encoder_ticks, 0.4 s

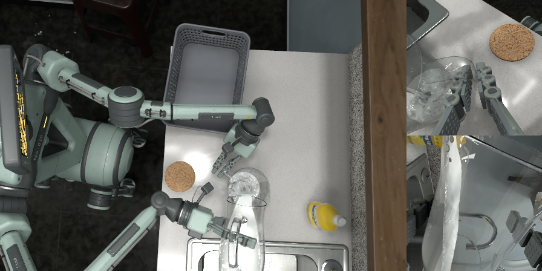R joints 130 29 -128 106 -157 69 28, 748 -139 212, 99 -14 -2, 1 -9 100, 108. L joints 118 -19 140 47 81 110 56, 644 17 82, -29 -64 -71, -91 42 -1, 9. Torso joints 294. Camera 602 -30 1066, -3 14 -99, 98 20 0
3527,2376,593,3254,266,2828,2371,108,3387,1830,3639,2585,2964,3297,2685,9,294

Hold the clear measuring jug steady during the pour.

3491,2424,642,3257,289,2804,2469,98,3386,1830,3639,2583,2962,3301,2692,0,295
